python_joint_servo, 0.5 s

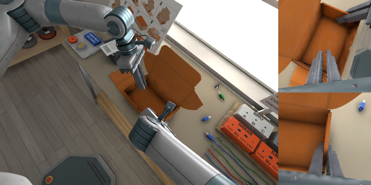R joints 112 25 -111 122 -114 75 105, 617 -76 34, 56 -2 -83, -4 -100 0, 9. L joints 101 38 -87 99 108 -72 1, 631 89 108, 9 -44 -89, -88 -46 14, 9. Torso joints 606. Base. Camera 389 -88 601, 37 29 -88, 74 -67 9
right.servo_j([1.957, 0.431, -1.945, 2.136, -1.987, 1.317, 1.833])
right.gripper.move(0.009)
left.servo_j([1.761, 0.671, -1.524, 1.735, 1.882, -1.259, 0.010])
left.gripper.move(0.009)
torso.move(0.606)
base.move(0.000, 0.000, 0.000)

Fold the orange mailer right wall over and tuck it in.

right.servo_j([1.959, 0.478, -1.960, 2.158, -2.003, 1.309, 1.811])
right.gripper.move(0.004)
left.servo_j([1.784, 0.506, -1.586, 1.672, 1.926, -1.076, 0.939])
left.gripper.move(0.000)
